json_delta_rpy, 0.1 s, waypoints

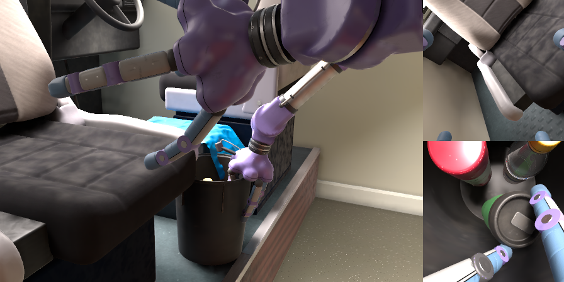R 588 -232 168, 28 1 -96, -74 -64 -22, 6, tips 0 21 167, 82 -2 190, -3 46 192, -41 6 191. L 587 387 630, 93 -23 -29, -25 -97 -2, 195, tips 0 110 179, 110 0 179, 0 -110 179, -110 0 179. Camera 340 872 713, 27 -91 -30, -96 -29 1

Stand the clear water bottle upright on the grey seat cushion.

{"right": {"position": {"x": -2.1, "y": 0.0, "z": 0.2}, "rotation": {"roll": 0.0, "pitch": 0.6, "yaw": 0.5}, "grip": 0.00, "thumb": {"thumb_x": 0.0, "thumb_y": 13.0, "thumb_z": -11.3}, "index": {"index_x": -64.5, "index_y": 6.3, "index_z": -5.1}, "middle": {"middle_x": 2.0, "middle_y": -12.9, "middle_z": -1.9}, "ring": {"ring_x": 12.8, "ring_y": -3.1, "ring_z": -2.1}}, "left": {"position": {"x": -0.2, "y": 0.1, "z": 0.1}}}
